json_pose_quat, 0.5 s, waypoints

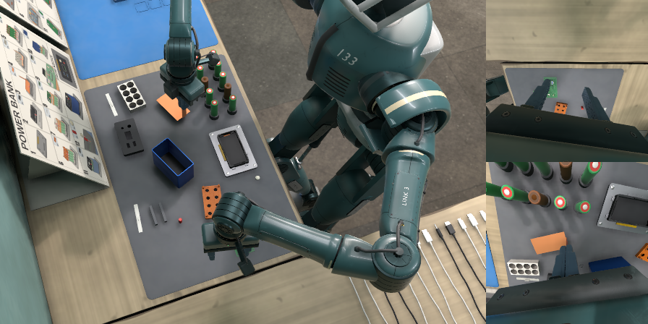R 420 -130 77, -1 0 -100, -39 92 0, 0. L 457 296 137, 0 1 -100, 98 -22 0, 62. Base. Camera 662 723 1432, -21 -42 -88, -93 35 6
{"right": {"position": [0.420, -0.130, 0.077], "rotation": [0.006, 0.198, -0.980, 0.000], "gripper": 0.000}, "left": {"position": [0.457, 0.296, 0.137], "rotation": [0.003, -0.781, -0.624, 0.000], "gripper": 0.062}, "base": [0.000, 0.000, 0.000]}

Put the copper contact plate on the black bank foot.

{"right": {"position": [0.418, -0.124, 0.148], "rotation": [0.005, 0.295, -0.955, 0.000]}}
